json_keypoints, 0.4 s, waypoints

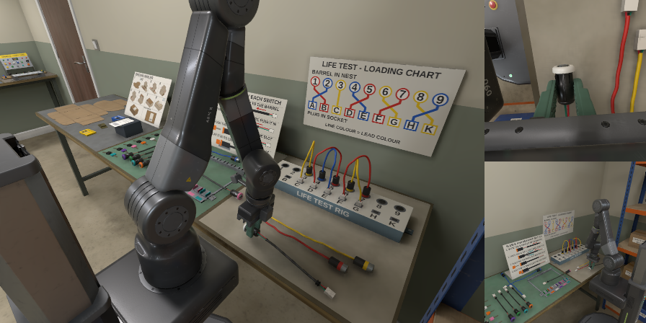R 291 -74 45, 0 12 -99, 100 0 0, 22. Base. Camera -144 -414 605, 65 56 -51, 65 -76 -2
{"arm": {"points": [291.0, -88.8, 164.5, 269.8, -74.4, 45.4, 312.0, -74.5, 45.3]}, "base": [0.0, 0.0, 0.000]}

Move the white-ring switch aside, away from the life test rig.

{"arm": {"points": [291.4, -101.1, 136.9, 281.0, -71.8, 20.6, 301.0, -71.7, 20.6]}}
